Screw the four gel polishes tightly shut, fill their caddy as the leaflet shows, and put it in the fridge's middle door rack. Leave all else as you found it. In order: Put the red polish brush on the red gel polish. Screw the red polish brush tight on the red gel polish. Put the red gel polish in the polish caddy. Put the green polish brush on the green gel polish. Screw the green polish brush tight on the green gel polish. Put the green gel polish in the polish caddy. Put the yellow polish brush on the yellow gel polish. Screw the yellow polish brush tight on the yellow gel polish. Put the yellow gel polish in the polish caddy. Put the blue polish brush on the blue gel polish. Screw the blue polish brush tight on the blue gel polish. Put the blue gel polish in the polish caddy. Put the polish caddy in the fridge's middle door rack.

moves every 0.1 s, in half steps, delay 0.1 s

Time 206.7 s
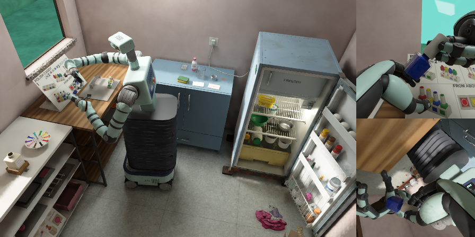C542 R320781638500514401585553508011t513528604i520551605m505552605e358768723 L308799635466545583586550509037t513486604i518436605m504436605e392820553

R499506494487520487500
R498512489490516489500
R493520481494510494500
R490524475
R494518477
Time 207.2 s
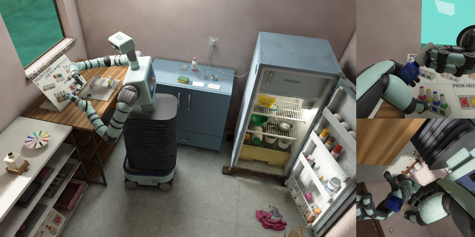C542 R318785635485506401590543489011t513528604i520551605m505552605e361777725 L308799636466545583586550508037t513486604i518436605m504436605e392820553

R496506483
R501500491
hold
hold
hold
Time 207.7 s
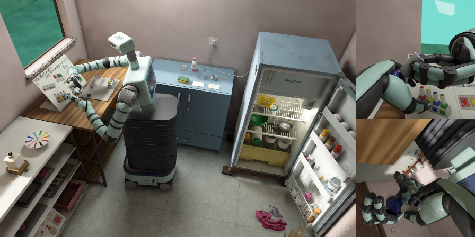C542 R316788631485506401590543489011t513528604i520551605m505552605e360778721 L308799635466545583586550509037t513486604i518436605m504436605e392820553

Li500509501m500510501
Li501516497m500515495
Li501517496m500516494
Li500517494m501515492
Li498515492m501514491
Li498515491m500513490
